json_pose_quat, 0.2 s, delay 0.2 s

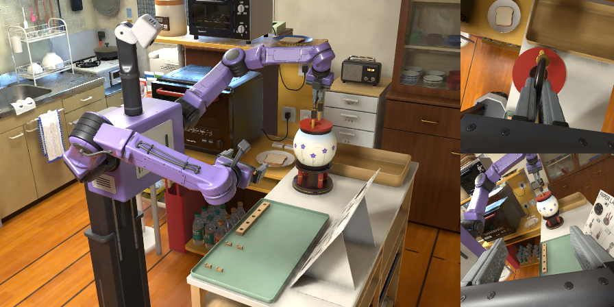R 545 -100 438, -17 97 -15, 96 13 -24, 94. L 461 607 409, -18 38 -91, 98 13 -14, 11. Base. Camera 1146 -1133 1000, -49 77 -41, 85 53 -2
{"right": {"position": [0.545, -0.100, 0.438], "rotation": [0.547, -0.556, -0.518, -0.352], "gripper": 0.094}, "left": {"position": [0.461, 0.607, 0.409], "rotation": [0.198, -0.655, -0.725, -0.082], "gripper": 0.011}, "base": [0.000, 0.000, 0.000]}

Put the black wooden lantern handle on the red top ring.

{"right": {"position": [0.545, -0.101, 0.437]}, "left": {"position": [0.451, 0.632, 0.402], "rotation": [0.201, -0.654, -0.725, -0.083], "gripper": 0.000}}
